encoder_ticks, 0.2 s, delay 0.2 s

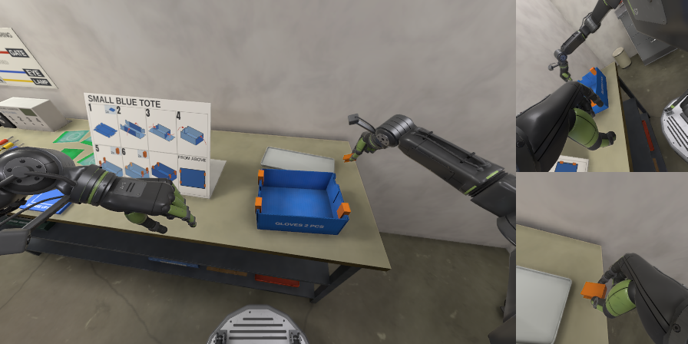R joints 73 54 -73 82 51 -63 67, 627 -363 72, 12 16 -98, 86 -50 3, 13, tips 15 26 124, 15 62 126, 7 45 63, -11 43 55, -22 42 51. L joints 108 85 -103 135 -50 52 133, 286 171 169, 1 -25 -97, -8 96 -25, 34, tips 15 -13 124, 15 -81 125, 7 -44 74, -10 -40 66, -21 -39 60. Torso joints 371. Base. Head 0 46. Camera 102 0 521, 70 0 -72, 0 -100 0
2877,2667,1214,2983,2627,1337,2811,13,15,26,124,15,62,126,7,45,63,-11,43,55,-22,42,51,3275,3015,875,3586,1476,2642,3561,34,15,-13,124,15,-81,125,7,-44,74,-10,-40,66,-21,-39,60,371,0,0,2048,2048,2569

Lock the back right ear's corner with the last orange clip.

2940,2582,1158,2957,2563,1161,2753,0,19,59,111,22,30,110,7,45,63,-10,42,56,-21,41,51,3275,3016,875,3587,1476,2642,3561,34,15,-12,124,15,-81,125,7,-43,74,-10,-40,66,-21,-39,59,371,0,0,2048,2048,2569
